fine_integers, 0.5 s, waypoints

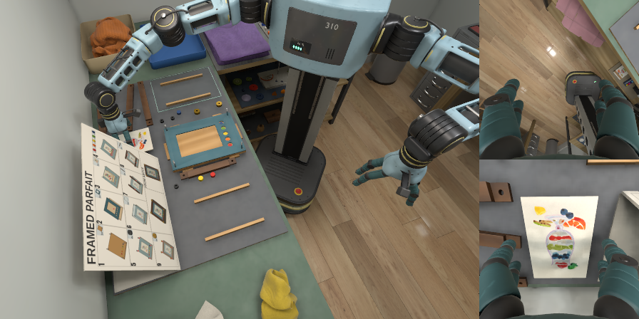R 518 -543 836, -1 0 -100, 71 71 0, 112, tips 19 -70 129, 19 70 129, -19 70 129, -19 -70 129. L 447 309 1020, 0 0 -100, 0 -100 0, 112, tips 19 66 131, 19 -66 131, -19 -66 131, -19 66 131. Base. Camera 888 107 1636, -49 -23 -84, -42 91 -1
51842,-54311,83620,-12025,-28972,26,11170,1879,-7013,12886,1857,6976,12925,-1857,6997,12924,-1857,-6980,12880,44669,30942,102044,-31413,-4,25,11170,1859,6609,13105,1857,-6607,13105,-1857,-6607,13104,-1857,6612,13102,0,0,0

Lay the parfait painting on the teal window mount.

51674,-54002,80816,-12033,-29009,33,11170,1878,-7052,12889,1857,7006,12910,-1857,6993,12859,-1857,-7008,12869,44671,30972,102027,-31430,-5,32,11170,1858,6609,13105,1857,-6607,13105,-1857,-6607,13105,-1857,6612,13102,1,1,1
